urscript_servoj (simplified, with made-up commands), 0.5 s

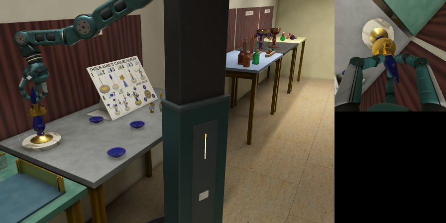R joints -51 54 33 9 -108 19, 427 444 223, 24 19 -95, 80 51 31, 29, tips 0 -23 150, 19 11 151, -20 12 151. Torso joints 826. Base. Camera -878 635 587, 78 -52 -35, -56 -83 -2
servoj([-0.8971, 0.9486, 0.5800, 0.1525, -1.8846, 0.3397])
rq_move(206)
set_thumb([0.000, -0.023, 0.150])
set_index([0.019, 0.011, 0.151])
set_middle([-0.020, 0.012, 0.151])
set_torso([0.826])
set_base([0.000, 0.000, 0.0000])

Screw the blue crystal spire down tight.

servoj([-0.8983, 0.9558, 0.5714, 0.1442, -1.8827, 0.3488])
rq_move(200)
set_thumb([0.000, -0.026, 0.152])
set_index([0.018, 0.011, 0.153])
set_middle([-0.022, 0.013, 0.152])
set_base([0.000, 0.000, -0.0002])
